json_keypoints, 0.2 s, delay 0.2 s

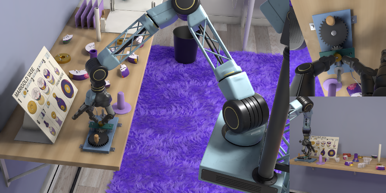R 696 -4 84, 0 0 -100, 100 2 0, 16, tips 0 -17 172, 30 118 163, 0 22 176, -30 116 164. Base. Camera -39 1374 1388, 28 -75 -60, -94 -35 0
{"arm": {"points": [695.5, -3.5, 203.9, 678.0, -4.1, 83.9, 713.5, -3.4, 84.0], "thumb": [0.0, -17.3, 171.5], "index": [30.3, 117.9, 162.9], "middle": [0.0, 21.6, 176.5], "ring": [-30.3, 116.1, 163.9]}, "base": [0.0, 0.0, 0.000]}

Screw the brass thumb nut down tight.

{"arm": {"points": [694.2, -3.9, 198.9, 663.9, -4.8, 78.9, 724.2, -3.8, 78.9], "thumb": [0.0, -33.0, 175.9], "index": [30.3, 125.5, 155.9], "middle": [0.0, 29.4, 177.9], "ring": [-30.3, 124.3, 156.4]}, "base": [0.1, 0.0, 0.000]}
